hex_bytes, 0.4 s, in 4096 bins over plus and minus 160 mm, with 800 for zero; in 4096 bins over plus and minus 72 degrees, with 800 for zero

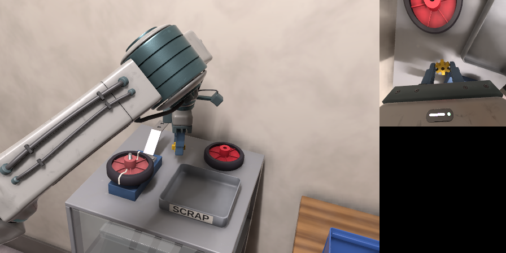R 7 545 815, -1 100 -1, 10 -1 -100, 34. Camera 1475, 3 51 86, 100 -7 0

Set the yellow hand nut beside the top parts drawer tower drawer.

8277DC9777FB7FC7FFBE3
